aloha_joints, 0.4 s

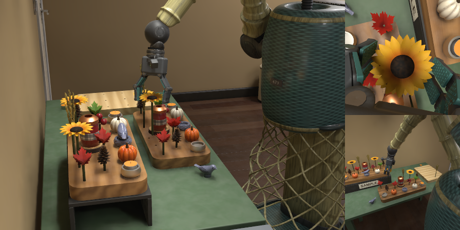R joints 154 -13 -1 112 36 -33 -58, 727 -116 216, 22 15 -96, 57 -82 1, 89. Torso joints 554. Camera 1636 1154 746, -58 -73 -35, -78 62 0
[2.692, -0.221, -0.022, 1.953, 0.635, -0.581, -1.019, 0.79, 0.554]

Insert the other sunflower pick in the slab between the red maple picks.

[2.682, -0.220, 0.005, 1.961, 0.637, -0.555, -1.005, 0.71, 0.555]
